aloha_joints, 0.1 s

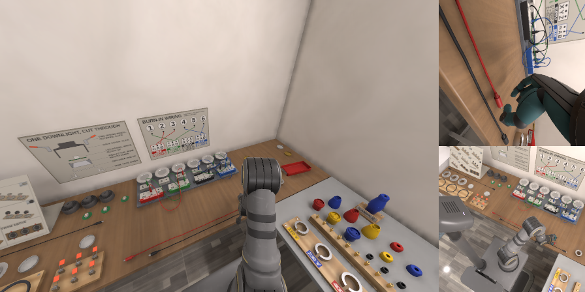R joints 27 33 -3 135 6 -36 -47, 400 -221 28, 1 -54 -84, 100 2 0, 10, tips 15 23 91, 15 55 91, 6 36 62. Torso joints 566. Base. Camera 20 121 756, 75 -34 -57, -42 -91 0
[0.463, 0.570, -0.050, 2.361, 0.100, -0.622, -0.814, 0.13, 0.015, 0.023, 0.091, 0.015, 0.055, 0.091, 0.006, 0.036, 0.062, 0.566, 0.000, 0.000, 0.000]

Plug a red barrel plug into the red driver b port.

[0.462, 0.584, -0.050, 2.359, 0.102, -0.636, -0.814, 0.13, 0.015, 0.023, 0.090, 0.015, 0.055, 0.091, 0.006, 0.036, 0.062, 0.567, 0.000, 0.000, 0.000]
